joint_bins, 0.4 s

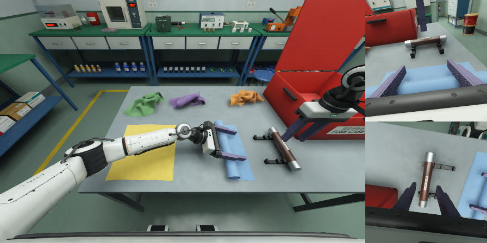R joints 79 77 -78 100 -92 92 -157, 422 -441 897, 0 0 -100, 0 100 0, 56. L joints 54 8 -83 75 -66 26 -65, 430 -242 834, -1 -94 -34, -100 1 1, 118. Torso joints 333. Base. Head 0 48. Camera 149 0 1300, 67 0 -74, 0 -100 0

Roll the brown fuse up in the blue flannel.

128 128 128 128 128 128 128 112 128 128 128 128 128 128 128 236 128 128 128 128 128 128
